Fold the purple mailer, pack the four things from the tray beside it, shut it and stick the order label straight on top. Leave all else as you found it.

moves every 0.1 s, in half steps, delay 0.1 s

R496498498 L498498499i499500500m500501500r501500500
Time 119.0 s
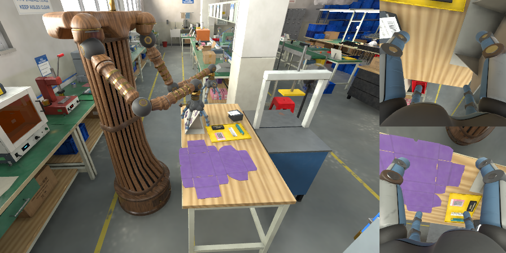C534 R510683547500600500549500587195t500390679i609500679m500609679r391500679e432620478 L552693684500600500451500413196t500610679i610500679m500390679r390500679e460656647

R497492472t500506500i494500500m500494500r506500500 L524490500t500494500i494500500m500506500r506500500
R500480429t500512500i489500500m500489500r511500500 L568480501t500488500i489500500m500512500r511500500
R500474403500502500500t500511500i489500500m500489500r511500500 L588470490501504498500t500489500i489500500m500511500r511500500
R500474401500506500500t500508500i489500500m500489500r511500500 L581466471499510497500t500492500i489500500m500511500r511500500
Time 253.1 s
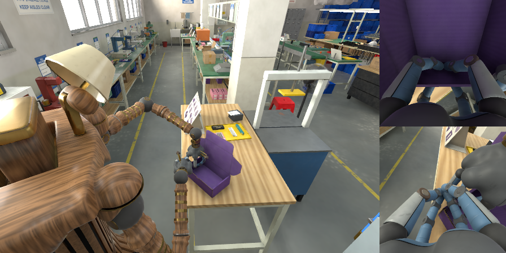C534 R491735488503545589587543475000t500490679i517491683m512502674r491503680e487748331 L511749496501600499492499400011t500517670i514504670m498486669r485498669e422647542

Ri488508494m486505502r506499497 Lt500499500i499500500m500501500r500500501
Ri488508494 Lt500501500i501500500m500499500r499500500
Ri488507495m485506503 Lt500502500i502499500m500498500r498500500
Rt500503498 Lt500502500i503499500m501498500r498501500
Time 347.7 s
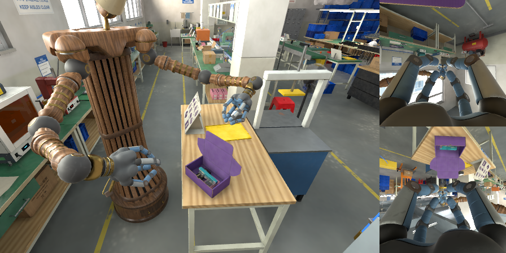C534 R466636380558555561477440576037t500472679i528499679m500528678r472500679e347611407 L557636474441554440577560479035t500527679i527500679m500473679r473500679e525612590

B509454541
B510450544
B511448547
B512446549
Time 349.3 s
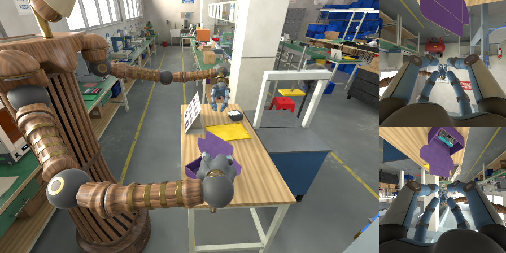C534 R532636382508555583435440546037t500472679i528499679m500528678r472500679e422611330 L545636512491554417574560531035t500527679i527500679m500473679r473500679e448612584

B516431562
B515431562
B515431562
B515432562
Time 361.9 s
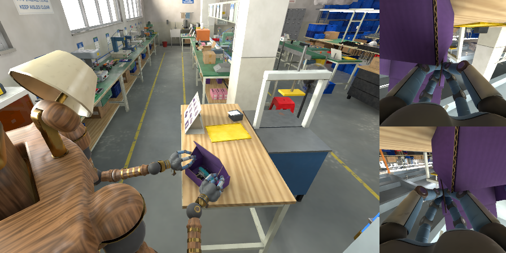C534 R547724442557505582445429543004t500489677i511501678m501512678r489499678e500738282 L506724491589505545466571561003t500510678i511498679m501488679r489500678e341739456

Rt500499500i501500500r499500500 Lt502479486
Rt500498499i501499499m500501499r498500499 Lt502479486
Rt500498499i501499499m500501499r498500499 Lt502479486
Rt500494500i507499499m500505499r493500500 Lt502479486
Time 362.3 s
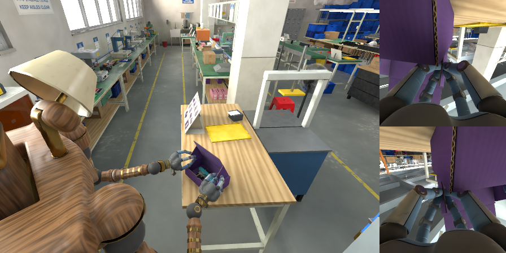C534 R547725443557506582445429543010t500486677i514502679m501515678r487499678e501738282 L506725491589505544466571561003t500510678i511498679m501488679r489500678e341739456

Rt500486501i515499499m499511500r485501500 Lt502479486
Rt500483502i514499501m499511501r482501501 Lt502479486r533495474
Rt500486501i512498501m499508501r487501500 Lt502479486
Rt500498501i511497503r497501501 Lt502479486
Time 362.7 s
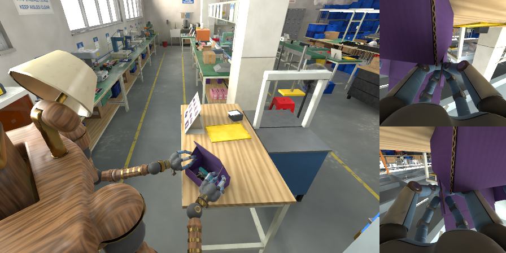C534 R547724443557506582445429543031t500473678i521502676m500524678r474499678e501737282 L506724490590505544466571561003t500510678i511498679m501488679r489500678e341739456

Rt500504501i511497503r502500501 Lt502479486m496537472r533494474
Rt500505500i511497503m500501500 Lt502480487
R498498499i511496503r502500500 Lt502480487
R498494499 Lt502480487
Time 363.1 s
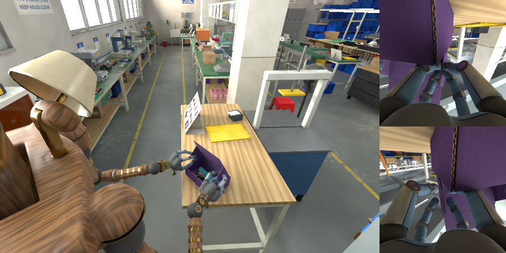C534 R547724442556507582445428543036t500472679i526502678m500527679r472500679e503737282 L506724490590505544466571561003t500510678i511498679m501488679r489500678e341739456

R498490499i508497502 Lt502480487
R495488496i504498501 Lt502480487i464507472
R484486482i499500500 Lt502480487
R470488469i494502499 Lt502480487
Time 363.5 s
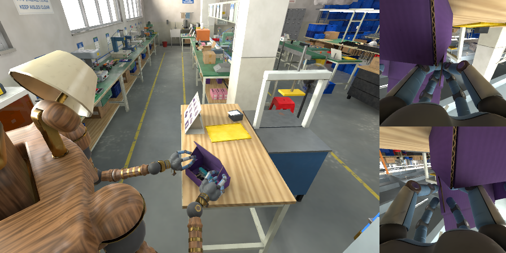C534 R547722442556506582445429543036t500472679i535498680m500528679r472500679e502736281 L506725490590505544466571561003t500510678i511498679m501488679r489500678e341739456

R465488462i494502499 Lt502480487
R462490463e502484466 Lt502480487
R462490463i498501499e522472466 Lt502480487
R470488464499500502500t500497500i502500500m500503500r497500500e533466467 Lt502480487
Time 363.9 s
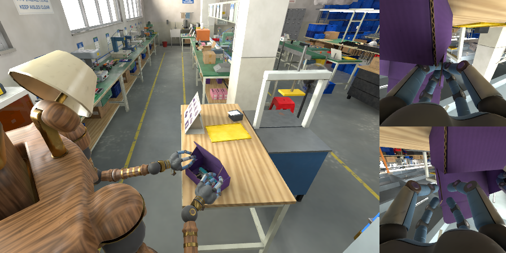C534 R539720434557506582445429543036t500472679i529500679m500528679r472500679e503733273 L506725490590505544466571561003t500510678i511499679m501488679r489500678e341739456

R502476466498500514500t500491500i508500500m500509500r491500500e548456472 Lt502480487
R536464466496500529500t500486500i513500500m500514500r486500500 Lt503480487
R551458466494498537500t500484500i517500500m500517500r483500500 Lt503480487
R552456469493498539500t500483500i518500500m500518500r482500500 Lt503480487r532494474
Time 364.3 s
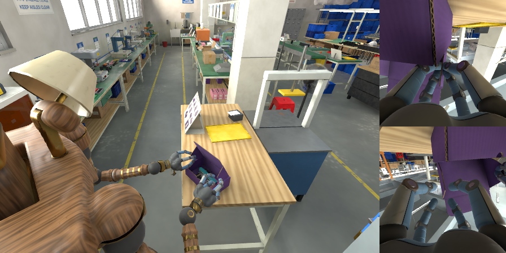C534 R540716428556513582453424544052t500463679i535500679m500535678r464500679e511725268 L506725490590505544466571562003t500510678i511499679m501488679r489500678e341739456

R549452474493500539500t500486500i515500500m500515500r485500500 Lt503480487
R543450483492500536500 Lt503480487
R538450493484500530500e597388514 Lt503480487m495537471
R532450502474500523500 Lt503480487
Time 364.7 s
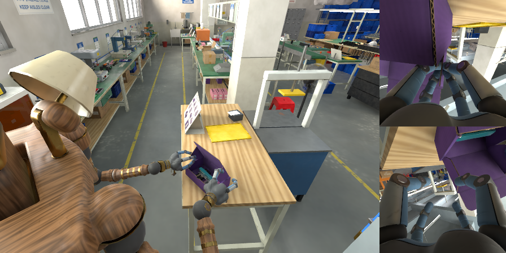C534 R552705422548535581479416549090t500445679i555500679m500554679r445500679e533700265 L506725490590505544466571562003t500510678i511499679m501488679r489500678e341739456

R527448513468500521500 Lt503480487
R525446518467500520500 Lt503480487
R523444522465498519500 Lt503480487r532493474
R523442522465498519500e563358569 Lt503480487
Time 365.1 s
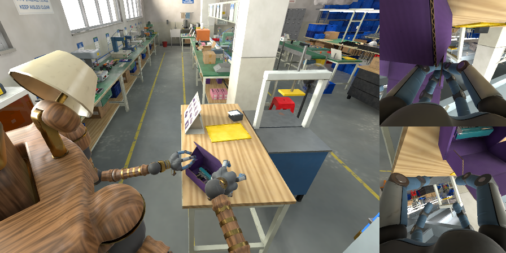C534 R558695424540560570491427568092t500444679i555500679m500555679r444500679e553669277 L507725490590505544465571562003t500510678i511499679m501488679r489500678e341739456

R522442523467500520500e548366573 Lt503480487
R520444524467500520500 Lt503481487
R516448527467498520500 Lt503481487
R511452534467500520500 Lt503481487
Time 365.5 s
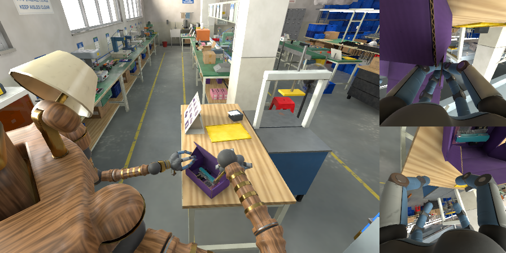C534 R563684429529580552500445584092t500444679i555500679m500555679r444500679e562644294 L506725490590505544465571562003t500510678i511499679m501488679r489500678e341739456

R502454547467500518500 Lt503481487
R491456562467500518500 Lt503481487
R477462578467500518500e495436650 Lt503481488
R464470592467500518500e482442663 Lt503481488i464507471
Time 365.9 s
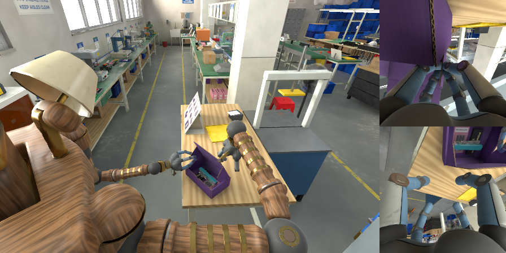C534 R563674439515594531507468595092t500444679i555500679m500555679r444500679e563628321 L506725490590505544465571562003t500510678i511499679m501488679r489500678e341739456

R454478595467500518500 Lt503481488
R450488594469500514500e455460664 Lt503481488
R445500591479500508500e448456641 Lt503481488
R439508589488500503500e448474617 Lt503481488i464508472
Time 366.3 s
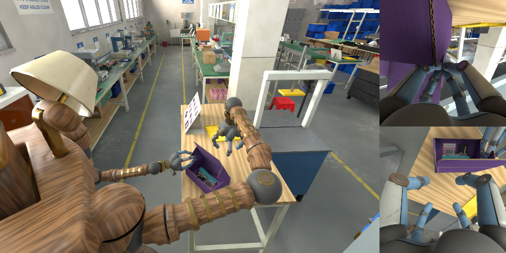C534 R553671460501600507509493599092t500444679i555500679m500555679r444500679e555618355 L507725490590505544466571562003t500510678i511499679m501488679r489500678e341739456

R436516585491500500500e448502613 Lt503481488
R442520579493500501500e449512602 Lt503481488
R463514547496500500500 Lt503481488
R488504512 Lt503481488m494538471
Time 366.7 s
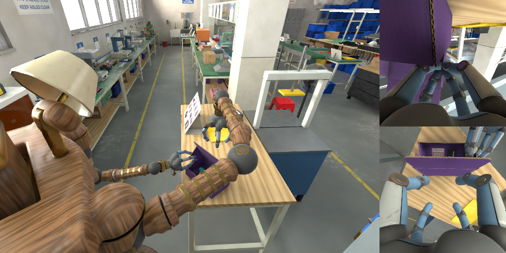C534 R540675478499600499509501600092t500444679i555500679m500555679r444500679e545618375 L506725490590505544466571562003t500510678i511499679m501488679r489500678e341739456

Lt504481488
Lt504481487
Lt504481487
Lt504481487
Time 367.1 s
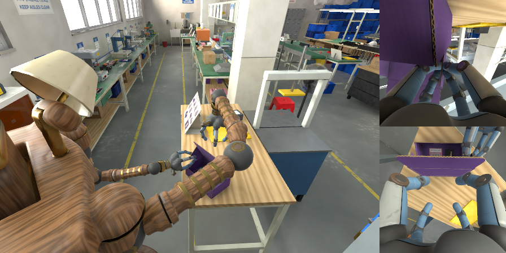C534 R540675478500600499509501600092t500444679i555500679m500555679r444500679e545618375 L506725490590505544465571562003t500510678i511499679m501488679r489500678e341739456

R495510491 Lt504481488i464508471m494538470
R488532479500502500500 Lt504481488
R479544468500504500500 Lt504481488
R472542465 Lt504481488
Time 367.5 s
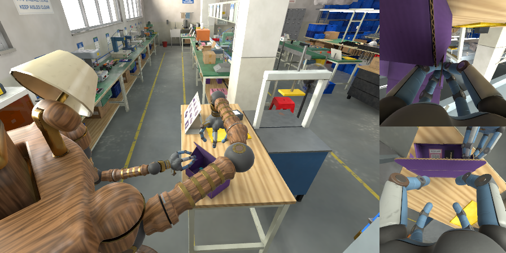C534 R538680476500600499510501599092t500444679i555500679m500555679r444500679e548621372 L506725490590505544466571562003t500510678i511499679m501488679r489500678e341739456

R468538465e516520479 Lt504481488
R465538466e514516480 Lt504481488
R466540469e512518484 Lt504481488
R471548476e510526487 Lt504481488r532492475
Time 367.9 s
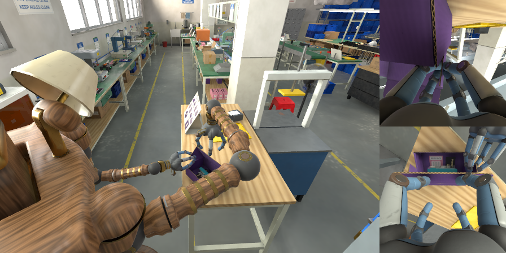C534 R531688469500600500511500599091t500445678i554501678m500555679r444500679e552625366 L506726490590506544466571562003t500511678i511499679m501489679r490500678e340739456

R480552482504500495500i502498501e510524487 Lt504480487i463507471
R486552487511500485500t500499501i504498501 Lt504480487m493536471
R494548493516500479500 Lt504480487
R503550499520500476500i505498502 Lt504480487r531492476
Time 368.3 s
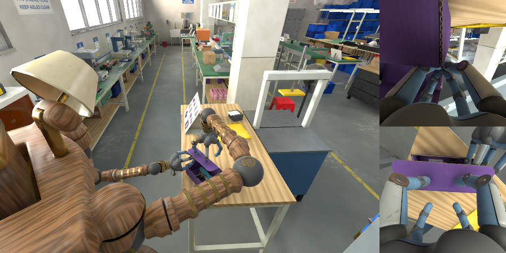C534 R528698466507600505511494599090t500445678i553501678m500555679r444500679e554627363 L507726490590505544466571562002t500511678i511500679m501489678r490500677e340739456

R505542503517500482500t500498501 Lt504480487
R504522502509500489500t500497501 Lt504480487
Ri499500499 Lt504480487r531492475
Lt504480487
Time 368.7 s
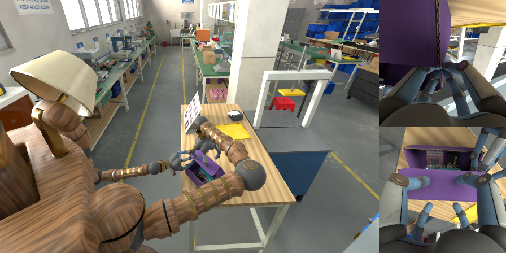C534 R528704467518598512510486598092t500444679i558499680m500555679r444500679e554628362 L506725491590505544466571562002t500511678i511500679m501489678r490500678e341739456

R501498498504498502500i498501499 Lt504480487
R497486492e502490492 Lt505480487
R493476490497500505500e499488497 Lt505480487
R496470494490500513500 Lt505480487
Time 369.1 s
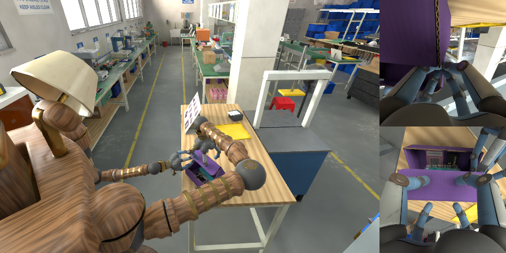C534 R527702466516598512510486599093t500443679i556500679m500555679r444500679e554626361 L506725491590505544465571562002t500511678i511500679m501489679r490500678e341739456

R501472498486500520500 Lt505480488
R502476501484500521500 Lt505480488
R502482501485500517500t500501500 Lt502490494i480504487m496520487r517496489
R500490500 Lt500500499i499500500m500501500r501500500
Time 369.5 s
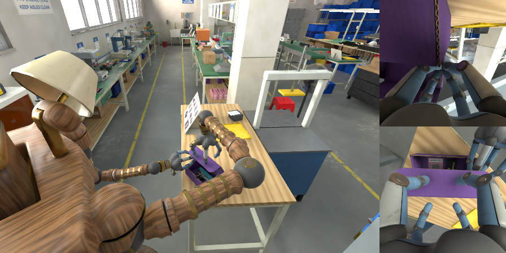C534 R527697466502600501511498599093t500443679i556500678m500555679r444500679e553628365 L506725491590506544465571562003t500511678i511500679m501489679r490500678e341739457

Lt500501500i501500500m500499500r499500500
Lt500501500i501501500r499500500
Rt500501499 Lt500502500i501501499m499499499r498500499
R501498498 Lt500503500i502501499m499498499r498500499
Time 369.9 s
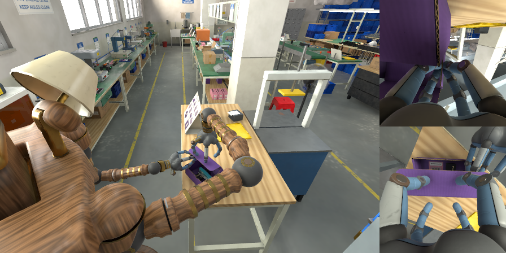C534 R527696466500600500511500599092t500444679i556500678m500555679r444500679e553628365 L506725491590505544466571562007t500513679i514499680m502486679r487501679e340739456

Lt500509500i509501499m499492499r492500500
Lt500516500i516501499m498484499r486499501
Ri500500501 Li514501500m499488500
Lt500506500i513502501
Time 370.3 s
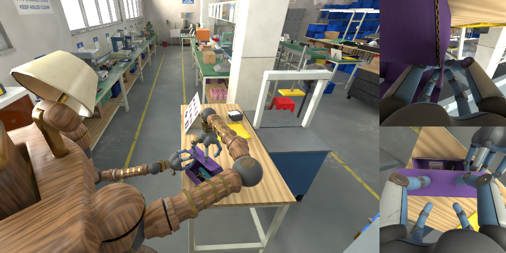C534 R527696466500600500511500599091t500445678i556500678m500555679r444500679e553628365 L506725491590506544466571561030t500526679i520498677m500476678r477500678e340739457

Li513503502
Lt500499500i513503503m500500501
Ri501500500 Lt500499500i514504503
Li514504504
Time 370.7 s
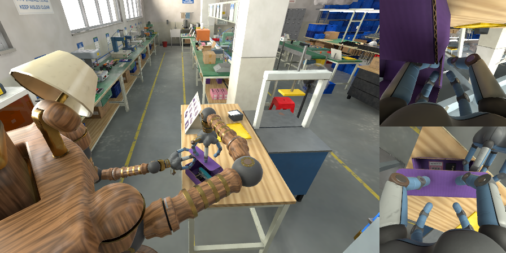C534 R527696466500600500511500599091t500445678i555500679m500555679r444500679e553628365 L506724491590507543465571561037t500529679i524498676m500472679r472500679e340738459

L502502492503500497500i514505504
L501498494
L500494496
Ri501500500 L500490496
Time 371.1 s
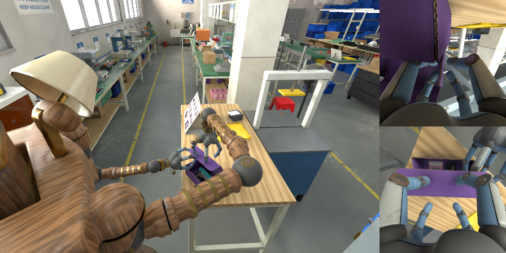C534 R527696466500600500511500599091t500445678i555500679m500555679r444500679e553628365 L506724491590507543466571561036t500528679i531500679m500472679r472500679e340737459

L489488491i506503502
Ri501500500 L472488480i502501501
L461488471i496499500
L458488467i492497499
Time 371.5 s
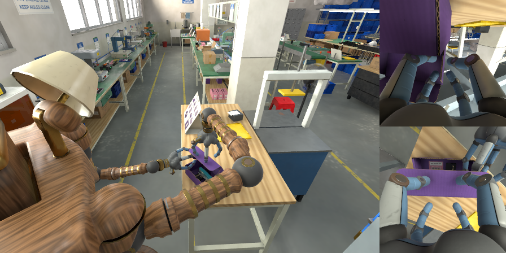C534 R527696466500600500511500599091t500445678i556500679m500555679r444500679e553628365 L504722489590506543466571562036t500528679i538503681m500472679r472500679e338737458

L458488467i492497498e461486493
L458490467i494498498e461476508
L468492474e471476515
hold
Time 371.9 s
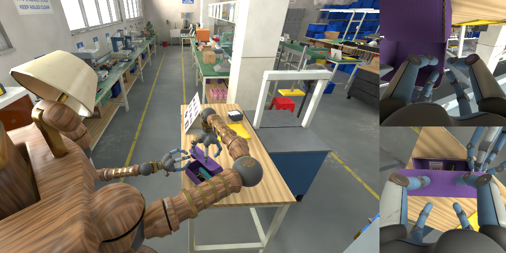C534 R527696466500600500511500599091t500445678i556500679m500555679r444500679e553628365 L493719482590505543466571562036t500528679i529500679m500472679r472500679e327733457

L497498497
hold
hold
hold
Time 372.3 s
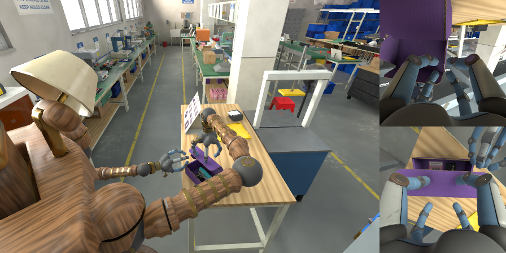C534 R527696466500600500511500599091t500445678i556500679m500555679r444500679e553628365 L492719481590505543466571562036t500528679i528500679m500472679r472500679e326733457

hold
R500498496
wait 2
Ri500500501
hold
L497498501499498502500t500497500i498500500m500503500r503500500
L486498516496496514500t500495500i495500500m500506500r505500500
L474498532492492527500t500495500r505500500
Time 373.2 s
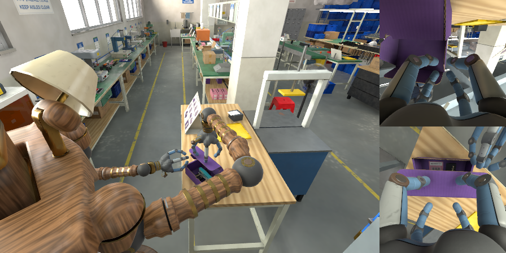C534 R527696466500600500511500599091t500445678i556500679m500555679r444500679e553628365 L492719482589507544464571561033t500526679i527500679m500474679r474500679e326731461

R499500497 L470496541489492534500t500495500i495500500m500506500r505500500
L470496541489492534500t500495500i495500500m500506500r505500500
Ri500500499 L474496541489490534500t500495500i495500500m500506500r505500500
L480496539490490535500t500495500i495500500m500507499r506500500
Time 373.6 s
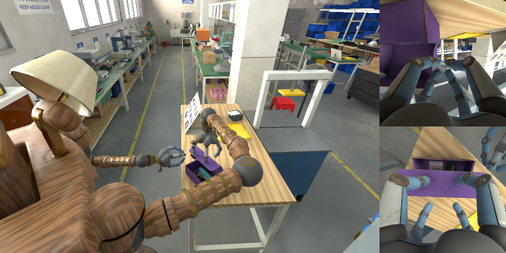C534 R527696466500600500511500599091t500445678i555500679m500555679r444500679e553628365 L485720492582532548444564553019t500520679i521500679m500481680r480500679e328716480

L490498537490492535500t500495500i495500500m500507499r506500500
Ri501499500 L499498539491494533500t500495500i495500500m500506500r506500500
L508498539495504531500t500495500i494500500m500505500r506500500
L517500539497516530500t500495500i494500500m500506500r506500500
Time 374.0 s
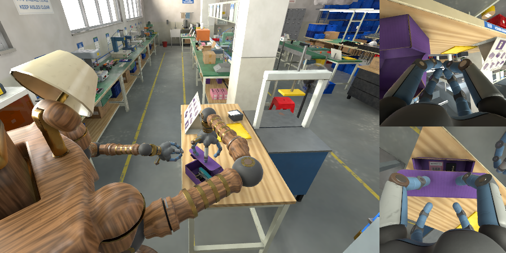C534 R527696466500600500511500599091t500445678i556500678m500555679r444500679e553628365 L483721501569554548428551547006t500513679i515500679m500488680r486500680e337702495

L526500539497522530500t500495500i494500499m500506499r507500499
L535500538497524530500t500494499i493500498r507500498
L541500536497524530500t500496498i494500497m500507497r508500496
L543500535498522528500t500494497i491500496m500510495r511500495
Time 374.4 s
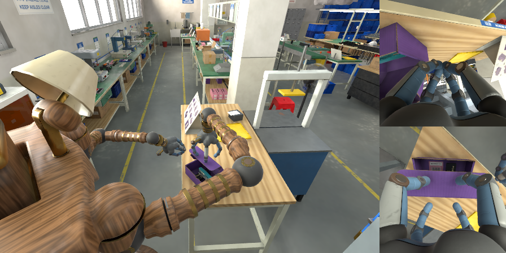C534 R527696466500600500511500599091t500445678i556500679m500555679r444500679e553628365 L490722509562569537426535558002t500510680i513500681m500489681r488500681e347682508

L545500536498522528500
L545500536498522528500t500494497
L543500535497522530500
Ri500500501 L544500533497522530500r510501495e586432520
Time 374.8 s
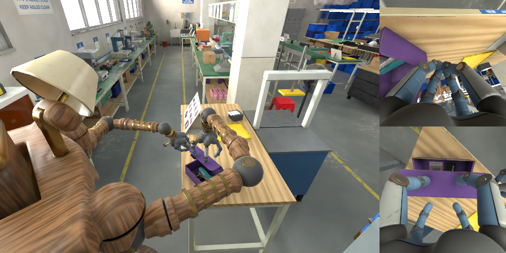C534 R527696466500600500511500599091t500445678i556500679m500555679r444500679e553628365 L499723517551582526431520570001t500510680i512500681m500490681r489500682e363665515

L547500528498522528500m500509495e593440512
L550502521498524528500t500495496i492501495r509501494
L555504514496526522500
L560506508492530516500t500495497r509500495
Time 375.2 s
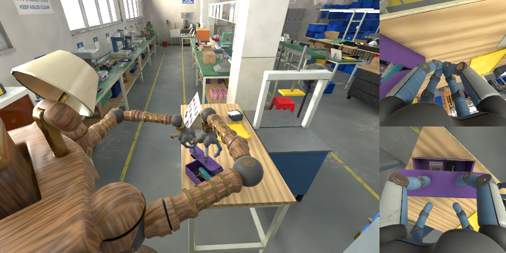C534 R527696466500600500511500599091t500445678i556500679m500555679r444500679e553628364 L510724523536592516442508581001t500511680i512500680m500490681r489500681e382655517

L563510498492532512500i492500496m501507495
L567512489492532512500
L571512484492532512500t500495497m501507496r509500495
L572512482493532510500i493501496r508500495e610506467
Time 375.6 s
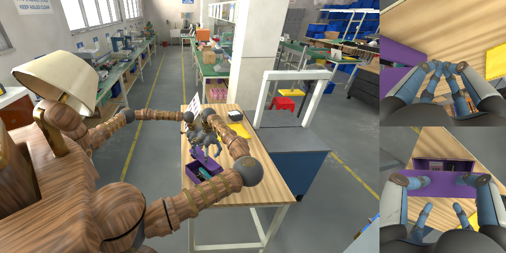C534 R527696466500600500511500599091t500445678i556500679m500555679r444500679e553628364 L524727522528596502462509592001t500511680i512500680m501490680r489500681e402655512

L570514482491532509500e611506459
Ri500501499 L567512478491534509500r508500496e617502451
L564514470491534509500m501507496
L560514460492532507500t500496497
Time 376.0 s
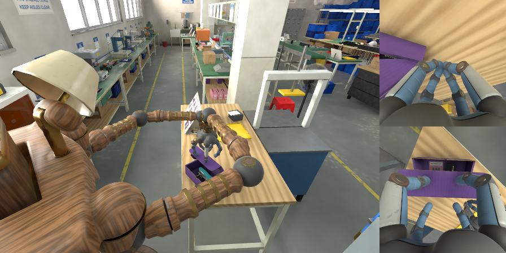C534 R527696466500600500511500599091t500445678i556500679m500555679r444500679e553628364 L539731517519597488486514598001t500511679i513501680m501490680r488500681e426656502

L554520439491528505500r508499496
L549524421490528502500
Ri500499500 L545524411491526500500
L537522411492524498500r507499496e560514446
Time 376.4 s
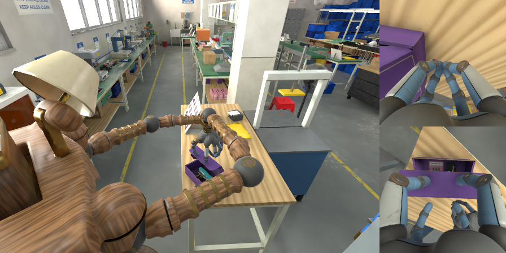C534 R527696465500600500511500599091t500445678i556501678m500555679r444500679e553628364 L551735503512597477507522597001t500511679i512501680m501490680r489500681e443660489

L515518425494516499500m502506497
Ri500499501 L494510447i494501496m502506496r507500496
L488504473
R496500500500498500500 L493500492
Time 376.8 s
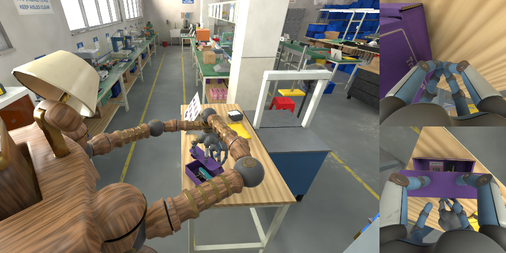C534 R527696465500600500511500599091t500445678i556500679m500555679r444500679e553627364 L553739488509596473516526595001t500511679i513501680m501490680r489500680e444662488

R498500499 Lt500496498m501506497
R499500497500500500500 Li494501497r506499496
hold
Ri501500500 Li494502497
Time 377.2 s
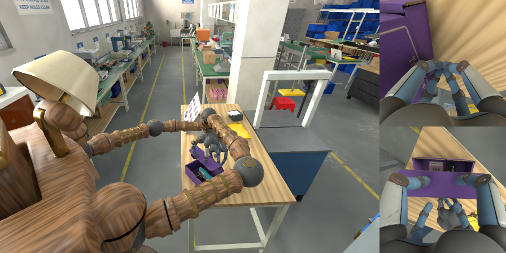C534 R527696465500600500511500599091t500445678i555500679m500555679r444500679e553628364 L553739488509596473516526595001t500511679i513501679m501490679r488500680e444662488

R498498499 L496496498
hold
L496496500t500497498
hold
Lm500505497
hold
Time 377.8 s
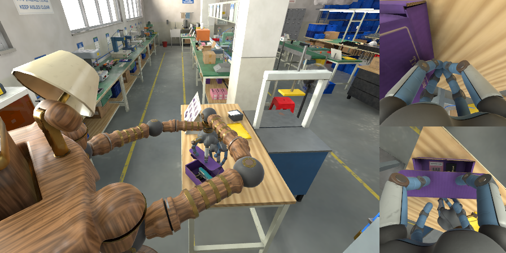C534 R527696465500600500511500599091t500445678i555500679m500555679r444500679e553628364 L553739488509596473516526595001t500512679i513502679m501491679r488500680e443662488

R496498498500502500500i501500500 L497498497m501505497
R494498499500508500500 L495498496t500499500i497501500m501500500r502500500
R490502498504510495500
R489506495511504485500e502486490 L493498497t500498499
R489508491516500479500i502500500
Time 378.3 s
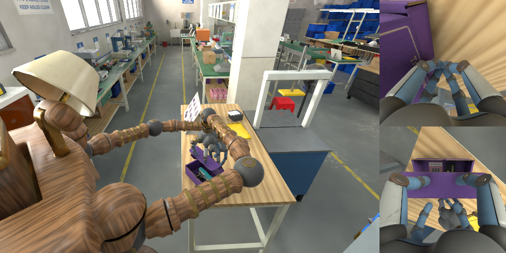C534 R526696465502600502516498599091t500445678i555500679m500555679r444500679e553626363 L553739488509596473516526595004t500513680i513502681m502489680r488500681e442662489

R489508491517500477500 Lt500500497i496501496m501502497r503500496
R491510491517500477500 Lt500499497i495501495m501504496r505500495
R494510495517500477500i502499501 Li495501496r505500496
R494510495517500477500
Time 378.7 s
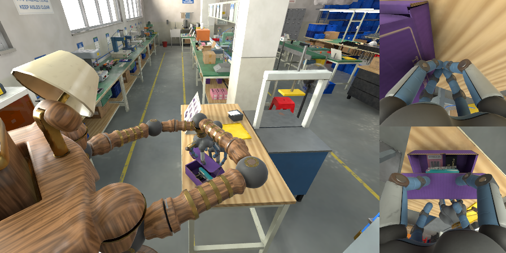C534 R525698464520597515514482597091t500445678i556500678m500555679r444500679e554623359 L552739488509596473516526595004t500513678i512503679m502490678r488501678e442662489

R494512495517500477500e498490499
R498516499e498500504
R506524505496500505500e499520511
R511530509486500516500e500532513
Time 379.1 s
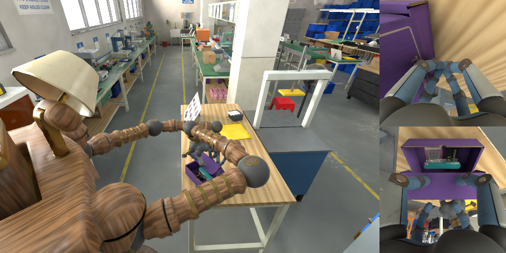C534 R525701464531592523511472595091t500445678i556500679m500555679r444500679e554622359 L552739488509596473516526595004t500513677i513503679m502490678r489501678e442662489

R513528510485500519500e499534517
R510522507484500521500i502500501
R508518506484500521500 Li496500498r505499498
R505524504485500519500
